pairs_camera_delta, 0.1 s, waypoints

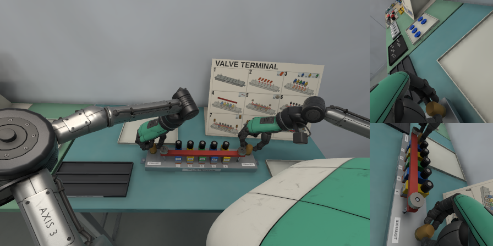R 228 82 615, -4 74 68, -89 -33 30, 18, tips 14 31 124, 24 65 125, 6 63 125, -10 40 65, -21 39 59. L -109 78 605, -4 74 67, 100 8 -3, 19, tips 16 -30 124, 24 -63 125, 6 -65 124, -10 -40 65, -21 -39 59. Base. Camera 535, 4 -73 -68

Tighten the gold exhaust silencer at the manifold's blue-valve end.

R: position x=-1 y=+1 z=+0 rotation rx=-1.9 ry=+34.2 rz=+31.2 grip=-16 thumb thumb_x=+3 thumb_y=+19 thumb_z=-6 index index_x=-1 index_y=-10 index_z=-3 middle middle_x=+0 middle_y=-10 middle_z=-3 ring ring_x=+0 ring_y=+0 ring_z=-5 little little_x=+1 little_y=+0 little_z=-4 | L: position x=+0 y=+1 z=-1 rotation rx=-1.9 ry=+34.2 rz=+31.3 grip=-16 thumb thumb_x=+1 thumb_y=-17 thumb_z=-5 index index_x=-1 index_y=+9 index_z=-2 middle middle_x=-1 middle_y=+8 middle_z=-2 ring ring_x=+0 ring_y=+0 ring_z=-4 little little_x=+1 little_y=-1 little_z=-4 | base forward=+0 left=+0 turn_left=+0.0
